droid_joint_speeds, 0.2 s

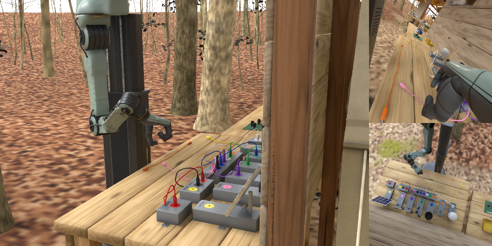R joints -61 -4 126 52 -112 -65, 84 336 138, -15 7 -99, -86 48 17, 14, tips 22 33 128, 23 80 131, 8 53 89, -13 48 79. Torso joints 688. Base. Camera 1552 1203 625, -87 -44 -23, -45 89 -2

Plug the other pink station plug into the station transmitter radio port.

[-0.54, 0.20, -0.60, -0.02, 0.06, 0.84, 0.88, 0.000, 0.000, 0.000, 0.003, -0.013, -0.007, 0.000, 0.000, -0.008, 0.000, 0.000, -0.005, 0.000, 0.000, 0.000, 0.00]
